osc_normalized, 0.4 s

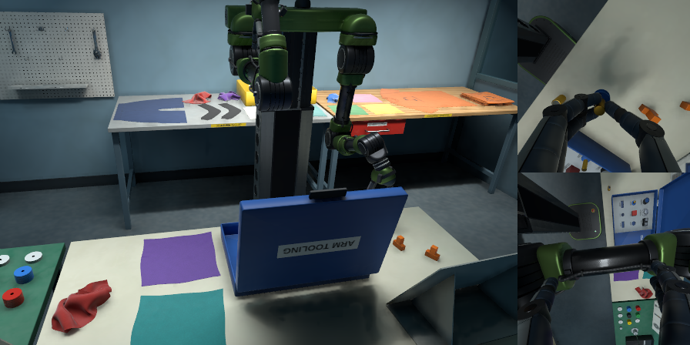R 263 -215 668, 0 0 -100, 100 0 0, 126, tips 0 -75 146, 12 74 147, -12 74 147. L 393 248 113, 0 0 -100, 79 61 0, 4, tips 0 9 145, 12 -11 146, -12 -12 146. Base. Camera 1546 -503 864, -87 21 -44, 21 98 3

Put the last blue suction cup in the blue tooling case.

[0.002, 0.000, 0.000, 0.000, 0.000, 0.000, -1.00, 0.000, 0.000, 0.000, 0.000, 0.000, 0.000, 0.000, 0.000, 0.000, 0.186, -0.503, 0.008, -0.006, 0.023, -0.040, 1.00, 0.000, -0.008, 0.000, 0.000, 0.000, 0.000, 0.000, 0.008, -0.002, 0.000, 0.000, 0.000]
